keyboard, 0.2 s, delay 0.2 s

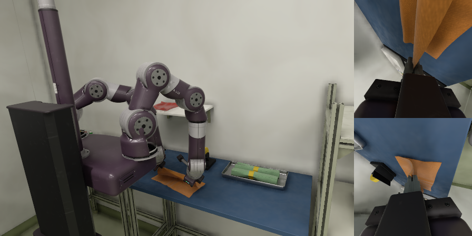R 35 596 998, -7 72 69, -61 51 -60, 2. L -149 597 1166, -11 69 71, -60 52 -61, 6. Base. Camera 1480, -2 27 96, 100 6 0

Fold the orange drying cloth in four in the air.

R> a4 f7 s7 x2 L> a4 f6 s6 i1 x6
